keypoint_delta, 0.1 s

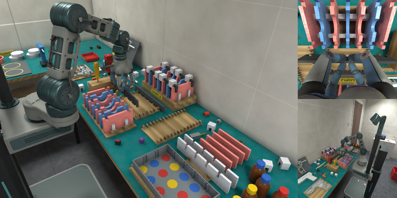R -130 555 1010, 1 100 0, 20 -1 98, 15, tips 0 -17 155, 16 0 156, 0 17 156, -17 0 156. Base. Camera 699, 0 53 85, 100 -1 0

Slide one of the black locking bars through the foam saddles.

R453490469502501514496501485t500502500i495500497m500495498r504500498 B500500500
